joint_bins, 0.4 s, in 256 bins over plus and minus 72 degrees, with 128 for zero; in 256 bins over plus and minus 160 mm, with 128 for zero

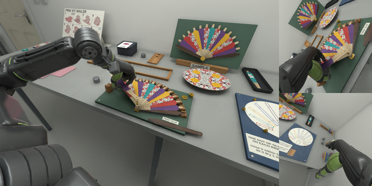R joints 143 63 -97 85 97 -98 22, 440 -386 1163, 0 0 -100, 100 0 0, 96, tips 15 -12 123, 21 106 124, 4 106 125, -13 107 122, -28 104 102. L joints 134 87 -112 127 85 -75 24, 394 340 941, 3 12 -99, -96 28 0, 13, tips 17 -24 106, 18 -60 108, 6 -43 69, -10 -40 62, -21 -40 56. Torso joints 273. Base. Head 35 40. Camera 90 49 1252, 63 44 -64, 58 -82 0

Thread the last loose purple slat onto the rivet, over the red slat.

128 128 128 128 128 128 128 255 128 128 128 128 128 128 128 128 128 128 128 128 128 128 128 127 126 128 127 128 129 126 28 128 128 128 128 128 128 128 128 128 128 128 128 128 128 128 128 128 128 128 128 128
